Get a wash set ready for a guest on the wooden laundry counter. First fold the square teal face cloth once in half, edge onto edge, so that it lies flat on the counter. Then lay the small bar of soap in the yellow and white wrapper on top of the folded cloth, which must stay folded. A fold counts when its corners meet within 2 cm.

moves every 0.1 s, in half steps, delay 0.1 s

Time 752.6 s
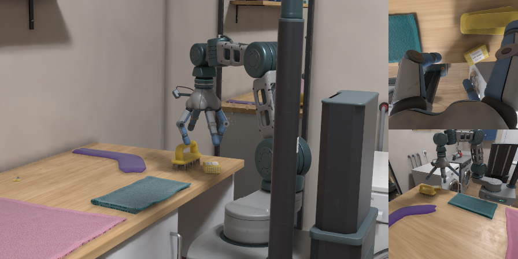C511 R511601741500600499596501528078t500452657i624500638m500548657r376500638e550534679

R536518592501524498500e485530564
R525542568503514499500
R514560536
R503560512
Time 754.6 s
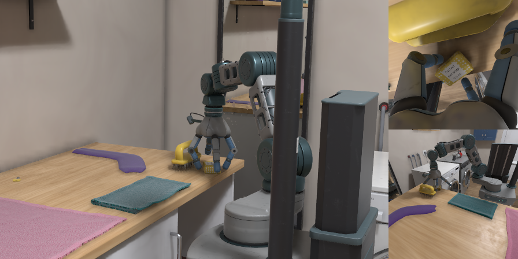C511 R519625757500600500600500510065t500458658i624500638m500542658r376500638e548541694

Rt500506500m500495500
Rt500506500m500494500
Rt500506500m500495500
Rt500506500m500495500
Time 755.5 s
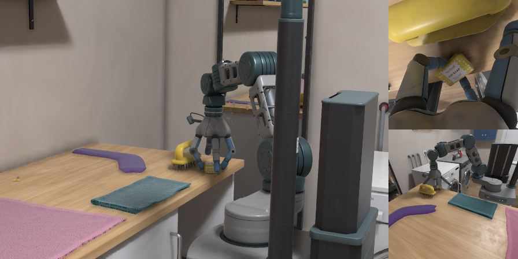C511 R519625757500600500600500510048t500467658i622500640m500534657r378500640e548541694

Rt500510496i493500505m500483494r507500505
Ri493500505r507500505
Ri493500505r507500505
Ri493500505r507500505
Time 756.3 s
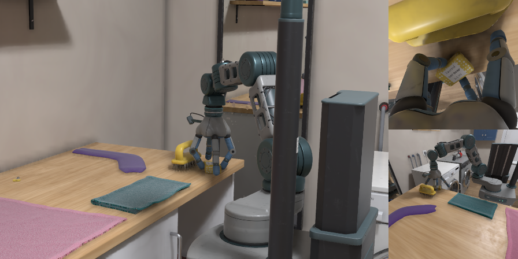C511 R519625757500600500600500510047t500468657i606500652m500534657r394500652e548541694

R500454500i496500502r502500501
R498432499i496500502r501500500
R497418496501504498500e502494487
R488412483501510498500i497500501r501500500
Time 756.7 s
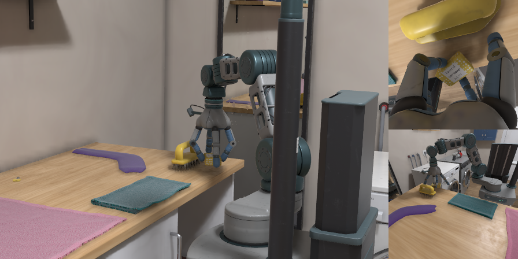C511 R518616757500600500600500510047t500468657i601500654m500534657r397500654e548540692

R475418464500514500500i497500501r503500502
R457448442500516500500r504500502
R446478423498516499500
R440494416498516499500
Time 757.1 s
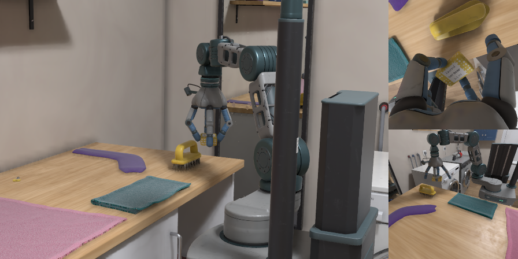C511 R513600750500600501600500501047t500468657i597500656m500534657r399500655e548537686

R439498415500516500500
R439500413500518500500r502500501
R439500413499516502500
R439502415497516501500
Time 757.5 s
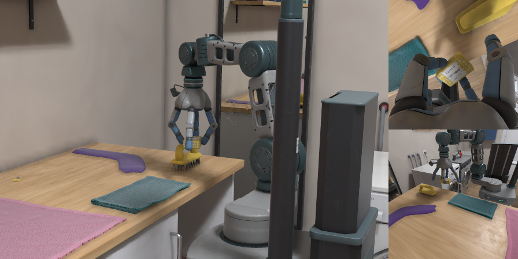C511 R501600731500600501599500488047t500468657i597500656m500534657r401500655e547533676

R439504415498516499500
R439508415498516499500
R443514420499516502500
R460514441499512502500
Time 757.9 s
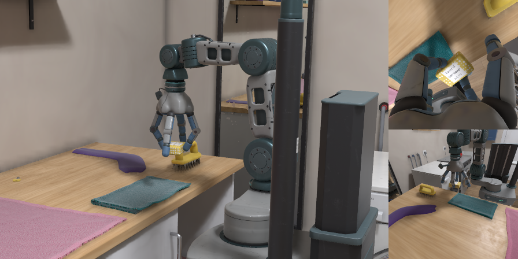C511 R488601712501600500597499476047t500468657i597500656m500534657r403500656e546531671

R477508465498508499500
R483506476498504499500
R484506481499504502500
R485506480499504502500e491496487
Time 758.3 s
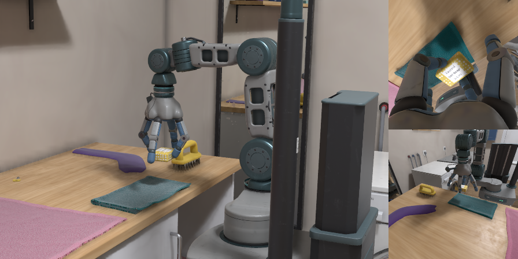C511 R481603703501600500595499469047t500468657i597500656m500534657r403500656e545531670

R484508477500504500500e480498473
R476510471500504500500e471504459
R472512460500508500500e462508444
R468516451500510500500e451512430
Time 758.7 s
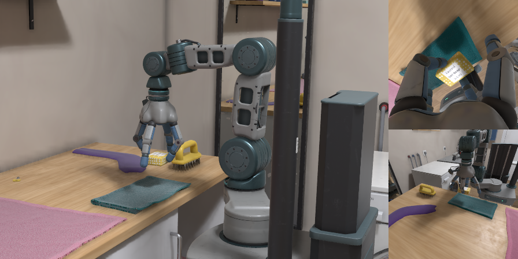C511 R477605698500600500594500466047t500468657i597500656m500534657r403500656e541531664

R461524446501510498500e445512425
R464536450501512498500e443510429
R472546460501512498500e447506439
R484548477500508500500e458502458
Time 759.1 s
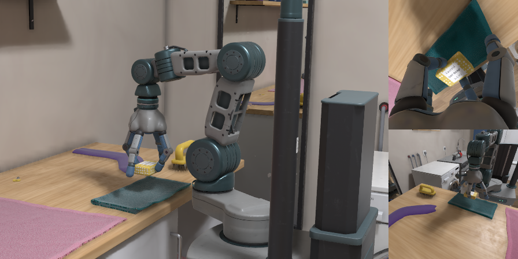C511 R470611687500600500591500458047t500468657i597500656m500534657r403500656e531533649

R495542491e471498477
R503530499e481496489
R502520501e487498494
R500514500e489500495
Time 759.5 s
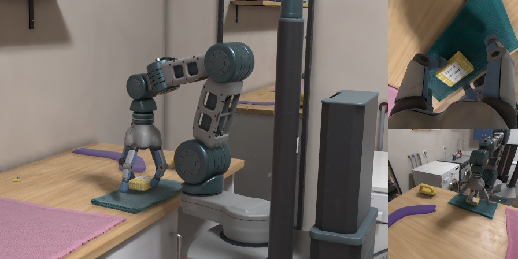C511 R469620684500600500589500455047t500468657i597500656m500534657r403500656e524533643

R500514500e489500495
R500508500
hold
hold
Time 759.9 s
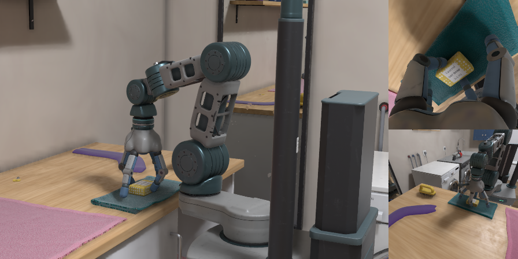C511 R468623684500600500589500455047t500468657i597500656m500534657r403500656e522533642

Rt500505499m500491497
Rt500501500m500501500
Rt500498500m500502500
Rt500496500m500504500
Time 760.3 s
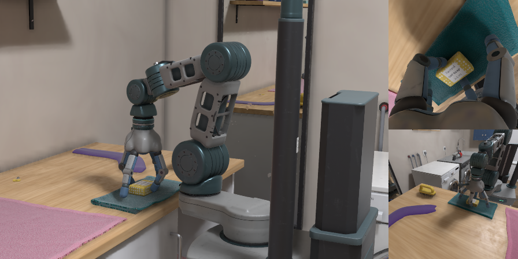C511 R468623684500600500589500455049t500467657i597500656m500535657r403500656e522533642

Rt500489500i508500496m500510500r492500496
Rt500489500i517500490r485500491
Rt500493500i518500489m500506500r480500487
Ri517500488r483500488
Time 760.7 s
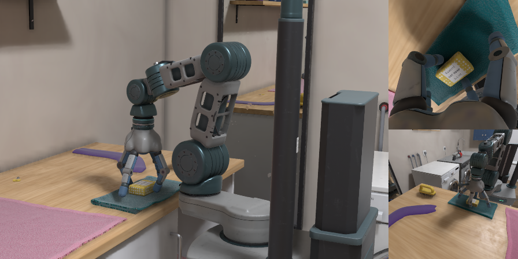C511 R468623684500600500589500455068t500456657i607500651m500544658r394500651e522533642

Ri513500491r488500491
Ri509500493r492500493
R500490500t500488500m500512500
R500472500t500476500i502500498m500524500r497500497e497504483
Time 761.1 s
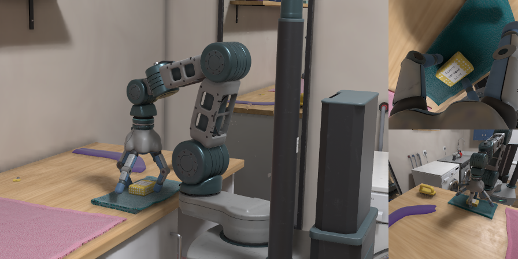C511 R469622684500600500589500455070t500455657i623500639m500545658r379500640e522533642

R500450500t500477500m500523500e493506468
R501432498e492506465
R507422495
R517416488e508508469
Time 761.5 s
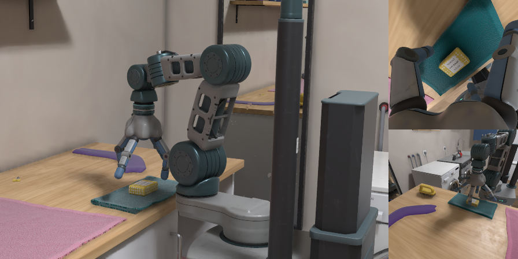C511 R469610684499600500589501455117t500431657i624500638m500567658r377500638e521534636

R525418481e502510459
R526428477m500501500e499510460
R524444478e489508459
R521458484e476504457
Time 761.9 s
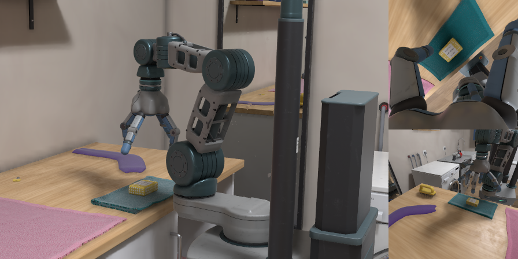C511 R474594680499600501589501455119t500431657i624500638m500569658r377500638e523536628

R514474489e479502470
R507488495e490500489
Re495498497
hold
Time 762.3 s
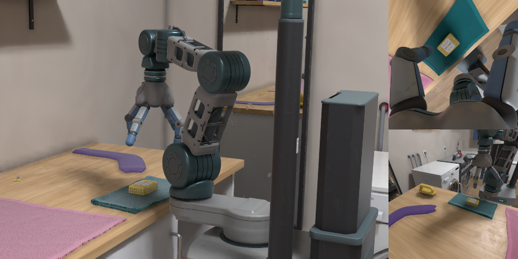C511 R477589678499600500589500455119t500431657i624500638m500569658r377500638e520537621

hold
hold
hold
hold
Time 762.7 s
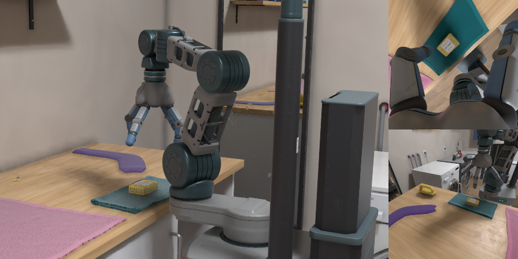C511 R477589678500600500589500455119t500431657i624500638m500569658r377500638e519537621

hold
hold
hold
hold
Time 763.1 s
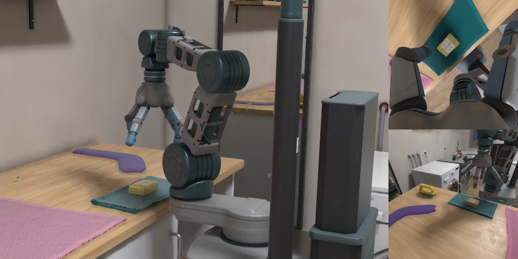C511 R477590678500600500589500455119t500431657i624500638m500569658r377500638e519537621

hold
hold
hold
hold
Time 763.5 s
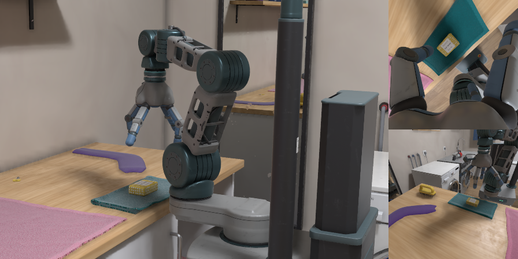C511 R477590678500600500589500455119t500431657i624500638m500569658r377500638e519537621

done
